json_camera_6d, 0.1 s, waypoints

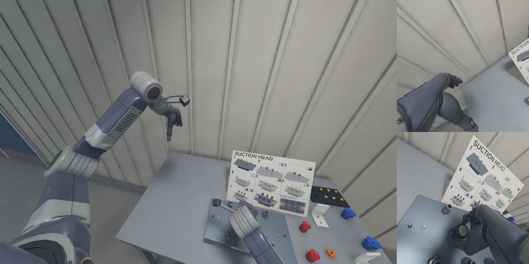R 184 390 597, -1 84 54, 55 -45 71, 19, tips 15 24 124, 15 70 125, 6 45 63, -10 42 56, -22 42 51. L -102 -7 569, 0 84 53, -25 52 -82, 96, tips 15 12 123, 21 -106 124, 4 -106 125, -13 -107 122, -28 -104 102. Base. Camera 767, 0 -84 -54
{"right": {"position": [0.184, 0.390, 0.597], "rotation": [-0.836, -0.300, 0.459, 0.548, -0.445, 0.708], "gripper": 0.019, "thumb": [0.015, 0.024, 0.124], "index": [0.015, 0.070, 0.125], "middle": [0.006, 0.045, 0.063], "ring": [-0.010, 0.042, 0.056], "little": [-0.022, 0.042, 0.051]}, "left": {"position": [-0.102, -0.007, 0.569], "rotation": [0.968, 0.134, -0.211, -0.250, 0.518, -0.818], "gripper": 0.096, "thumb": [0.015, 0.012, 0.123], "index": [0.021, -0.106, 0.124], "middle": [0.004, -0.106, 0.125], "ring": [-0.013, -0.107, 0.122], "little": [-0.028, -0.104, 0.102]}, "base": [0.000, 0.000, 0.000]}

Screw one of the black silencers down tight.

{"right": {"position": [0.184, 0.390, 0.597], "rotation": [-0.458, -0.478, 0.750, 0.889, -0.247, 0.386], "gripper": 0.004, "thumb": [0.017, 0.043, 0.119], "index": [0.018, 0.052, 0.120], "middle": [0.006, 0.045, 0.063], "ring": [-0.010, 0.043, 0.056], "little": [-0.021, 0.041, 0.051]}, "left": {"position": [-0.101, -0.007, 0.570], "rotation": [0.968, 0.134, -0.211, -0.250, 0.518, -0.818], "gripper": 0.096, "thumb": [0.015, 0.012, 0.123], "index": [0.021, -0.106, 0.124], "middle": [0.004, -0.106, 0.125], "ring": [-0.013, -0.107, 0.122], "little": [-0.028, -0.104, 0.102]}, "base": [0.000, 0.001, 0.000]}
